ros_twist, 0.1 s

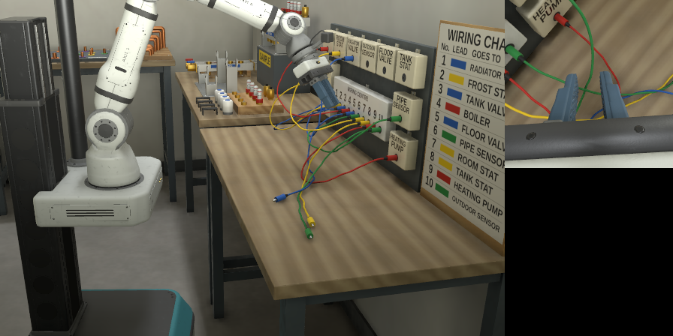R 656 -68 212, 48 -35 -80, -59 -81 0, 23. Base. Camera 417 -1463 526, 2 94 -33, 100 -2 0

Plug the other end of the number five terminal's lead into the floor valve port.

twist: {linear: {x: -0.096, y: -0.060, z: 0.005}, angular: {x: 0.00, y: -0.05, z: -0.78}}
gripper: {position: 0.023}
cmd_vel: {linear: {x: 0.000, y: 0.000}, angular: {z: 0.00}}
